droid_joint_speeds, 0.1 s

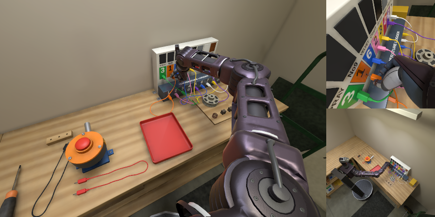R joints 89 65 -97 67 72 -59 130, 597 -486 128, 65 29 -70, -15 -85 -50, 3, tips 14 28 104, 14 49 106, 6 38 52, -8 36 47, -18 35 43. Torso joints 674. Base. Head -37 46. Camera 116 -52 546, 55 -42 -72, -60 -80 0

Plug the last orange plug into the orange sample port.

[-0.01, -0.08, 0.02, -0.15, 0.04, 0.02, -0.08, 1.00, 0.000, 0.000, 0.000, 0.000, 0.000, 0.000, 0.000, 0.000, 0.000, 0.000, 0.000, 0.000, 0.000, 0.000, 0.000, 0.000, 0.000, 0.000, 0.00, 0.00, 0.00]
